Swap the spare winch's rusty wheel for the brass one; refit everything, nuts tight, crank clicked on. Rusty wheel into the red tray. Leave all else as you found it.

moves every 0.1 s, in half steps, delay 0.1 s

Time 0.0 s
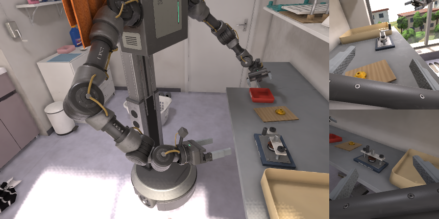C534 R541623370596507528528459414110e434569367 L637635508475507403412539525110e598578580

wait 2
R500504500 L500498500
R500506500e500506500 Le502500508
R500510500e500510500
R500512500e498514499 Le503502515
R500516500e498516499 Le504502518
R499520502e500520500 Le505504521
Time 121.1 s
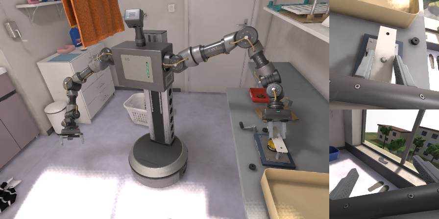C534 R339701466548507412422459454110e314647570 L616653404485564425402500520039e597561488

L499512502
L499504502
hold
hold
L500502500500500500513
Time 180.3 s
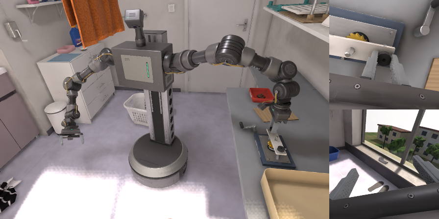C534 R339701466548507412422459454110e314647571 L619655421500600500529500596025e563562445

hold
hold
L500500500500500500510
hold
hold
hold
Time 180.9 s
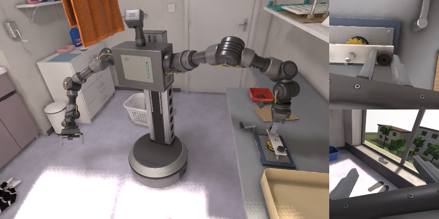C534 R339701466548507412422459454110e314647571 L619655421500600500538500593035e563563444

L500500500500492500500
L502498501500454500500e501494503
L502498501500410500500
L500500500500380500500
L499500502500372500500
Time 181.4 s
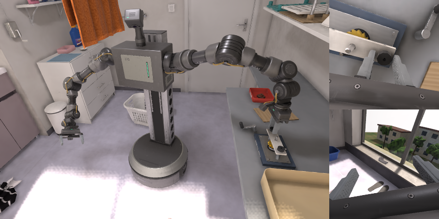C534 R339701466548507412422459454110e314647570 L619655421500600500502500600035e564562445

L499500502500372500500
L500498500500372500500
L500500500500372500500
L500500500501370498500
L500500500500372500500
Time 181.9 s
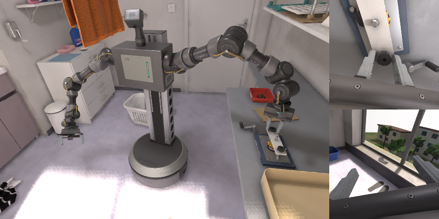C534 R339701466548507412422459454110e314647570 L619655421500600500414500551035e567555451

L500498500500374500500e514486524
L500498500500372500500
L500500500500372500500
L498500499500370500500
L499500502500372500500
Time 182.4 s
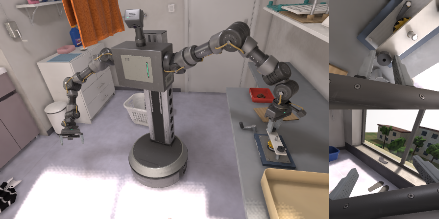C534 R339701466548507412422459454110e314647571 L619655421500600500413500451035e571551458

L500500500502372501500
L500500500502372501500
L500500500500370500500e521502520
L500500500501372498500
L499500502501372498500
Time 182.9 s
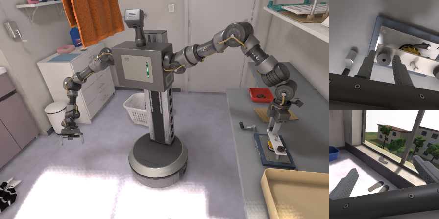C534 R339701466548507412422459454110e314647570 L619655421500600500499500400035e577551464

L500500500500372500500
L502500501500372500500
L502500501500372500500
L500500500500372500500
L498500499500380500500e520518513
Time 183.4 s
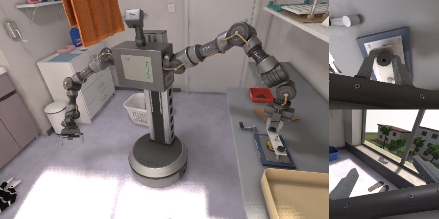C534 R339701466548507412422459454110e314647570 L619655422500600500586500449035e583553470

L500500500502418501500
L500500500502462501500
hold
hold
hold
L500498500500500500465
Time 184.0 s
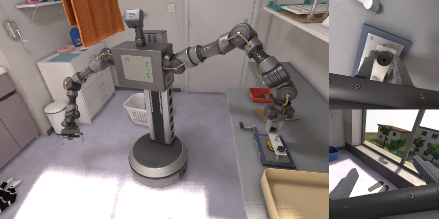C534 R339701466548507412422459454110e314647571 L619655421500600500600500493035e586556472

hold
hold
hold
L500500500500526500500
L500500500500570500500
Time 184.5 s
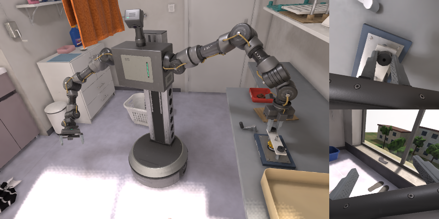C534 R339701466548507412422459454110e314647571 L619655421500600500600500493027e586556472

L500500500500610500500
L500500500500626500500
L500500500500628500500
L500500500500628500500e471482478
L500500500500628500500
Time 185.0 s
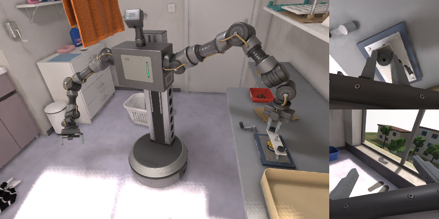C534 R339701466548507412422459454110e314647571 L619655421500600500557500418027e581553468

L500500500500628500500
L500500500500628500500
L500500500500630500500
L500500500500630500500e473500470
L500500500500628500500
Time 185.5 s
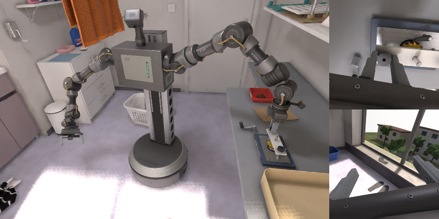C534 R339701466548507412422459454110e314647570 L619655421500600500458500409027e575550463

L500500500500628500500
L500500500500628500500
L500500500500628500500
L500500500500630500500e479518468
L500500500500630500500
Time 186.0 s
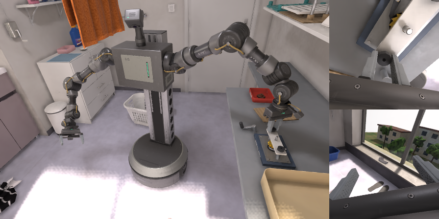C534 R339701466548507412422459454110e314647570 L619655421500600500400500491027e570552456

L500500500500630500500
L500500500500628500500
L500500500500628500500
L500500500500628500500
L500500500500628500500
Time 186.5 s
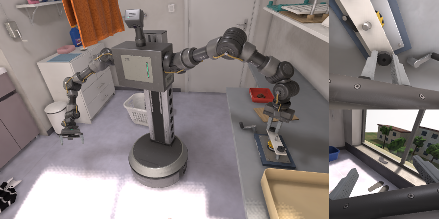C534 R339701466548507412422459454110e314647571 L619655421500600500443500582027e566556450

L500500500500628500500e488536471
L500500500500630500500
L500500500501604498500
L500500500501558498500
hold
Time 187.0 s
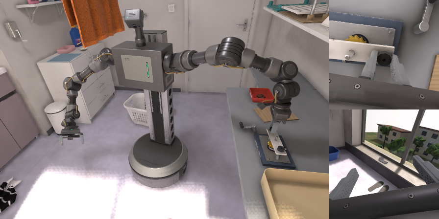C534 R339701466548507412422459454110e314647570 L619655421500600500534500594027e563564444

L500500500500502500500
hold
hold
L500500500500500500510
L500500500500500500508
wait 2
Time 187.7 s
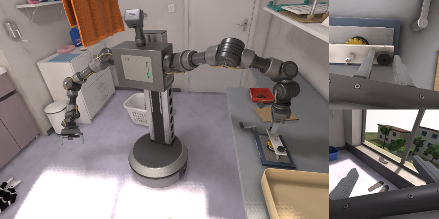C534 R339701466548507412422459454110e314647570 L619655421500600500538500593035e563564443

L501498503500492500500
L501498503500452500500
L500500500500410500500
L498500499500380500500
L500500500500372500500
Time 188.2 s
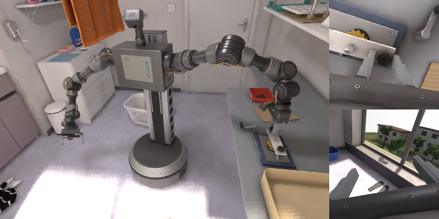C534 R339701466548507412422459454110e314647570 L619655421500600500502500600035e564562445

L500500500500370500500
L500500500500370500500
L500500500500370500500
L500498500501370498500e511480522
L500498500501370498500
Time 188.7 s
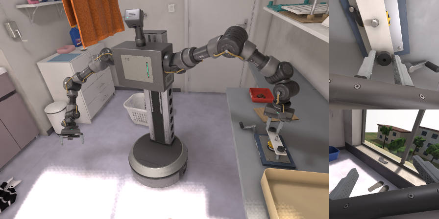C534 R339701466548507412422459454110e314647570 L619655421500600500414500551035e567555451

L500500500500372500500
L500500500500374500500
L500500500500372500500
L500500500500370500500
L499500502500372500500e519494524
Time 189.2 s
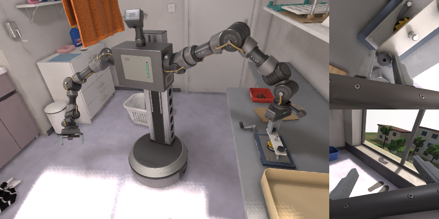C534 R339701466548507412422459454110e314647571 L619655421500600500413500451035e571551458

L499500502500372500500
L500500500500372500500
L500500500500372500500
L500498500500372500500
L500500500502370501500
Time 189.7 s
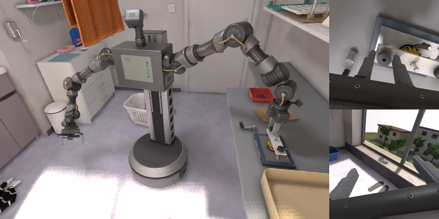C534 R339701466548507412422459454110e314647571 L619655422500600500498500400035e577551464

L500500500502372501500e522510519
L500500500502372501500
L500500500501372498500
L500500500501370498500
L500500500500378500500
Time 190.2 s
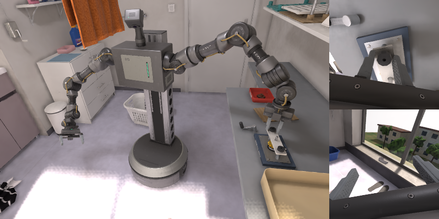C534 R339701466548507412422459454110e314647570 L619655421500600500586500449035e582553469

L500500500500418500500
L500500500
hold
hold
L500500500500500500465
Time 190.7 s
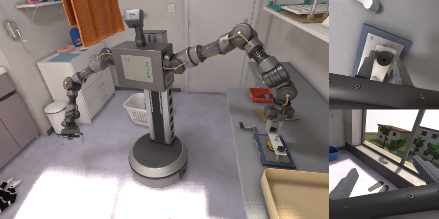C534 R339701466548507412422459454110e314647570 L619655421500600500600500493035e586556472

hold
hold
hold
hold
hold
L500500500500508500500
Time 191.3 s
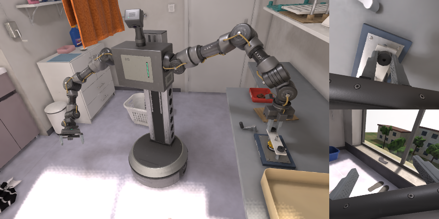C534 R339701466548507412422459454110e314647570 L619655421500600500600500494026e586556472

L500500500500548500500
L500500500500592500500e477482483
L500500500500620500500
L500500500500628500500
L500500500500628500500
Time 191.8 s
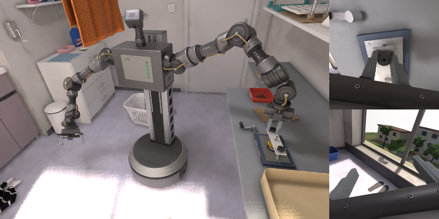C534 R339701466548507412422459454110e314647571 L619655421500600500580500440026e583554470

L502500501500630500500
L502500501500628500500
L502500501500628500500e471492470
L500500500500630500500
L500500500498630499500
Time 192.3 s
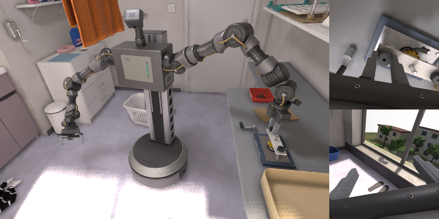C534 R339701466548507412422459454110e314647571 L619655421499600500488500401026e577551465

L500500500498628499500
L500500500498628499500
L500500500500628500500
L500500500500628500500
L500500500500628500500e477514467
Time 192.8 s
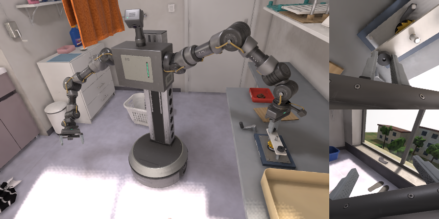C534 R339701466548507412422459454110e314647570 L619655421500600500408500461026e571551458

L500500500500628500500
L500500500500628500500
L500500500500630500500
L500500500500628500500
L500500500500628500500
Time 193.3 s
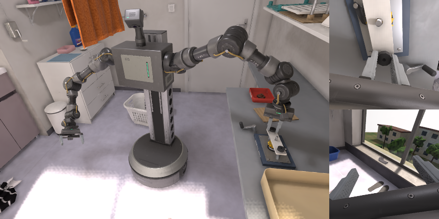C534 R339701466548507412422459454110e314647570 L619655421500600500421500561026e567555451

L500500500500628500500
L500500500500628500500e486532472
L500498500500630500500
L500498500500620500500
L500498500500584500500
